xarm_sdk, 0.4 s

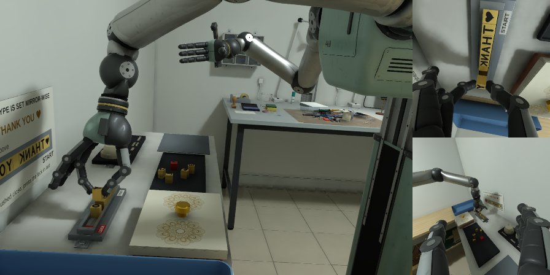R 454 -292 1124, 47 88 -7, 87 -47 -12, 126, tips 0 -75 145, 23 74 147, 0 74 147, -23 74 147. L 650 215 867, 10 34 -94, -99 1 -10, 13, tips 0 16 145, 23 -82 143, 0 -15 146, -23 -77 145. Base. Camera 474 819 1152, -5 -96 -27, -100 3 7
right.set_servo_cartesian([454.3, -292.1, 1123.9, -119.7, -81.9, 1.3])
right.set_gripper_position(850)
right.move_thumb(0.0, -75.3, 145.1)
right.move_index(23.0, 73.6, 146.7)
right.move_middle(0.0, 73.6, 146.7)
right.move_ring(-23.0, 73.6, 146.7)
left.set_servo_cartesian([650.1, 214.6, 867.2, -173.8, 19.6, -88.4])
left.set_gripper_position(88)
left.move_thumb(0.0, 15.8, 144.7)
left.move_index(23.0, -82.5, 143.4)
left.move_middle(0.0, -15.0, 146.2)
left.move_ring(-23.0, -77.2, 145.0)
base.move(0.0, 0.0, 0.0)

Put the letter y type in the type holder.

right.set_servo_cartesian([454.2, -292.4, 1123.9, -120.1, -82.0, 1.8])
left.set_servo_cartesian([650.2, 213.8, 862.5, -173.8, 19.6, -88.4])
left.set_gripper_position(0)
left.move_thumb(0.0, 7.7, 141.5)
left.move_index(23.0, -82.1, 143.6)
left.move_middle(0.0, -2.1, 141.1)
left.move_ring(-23.0, -77.9, 144.9)
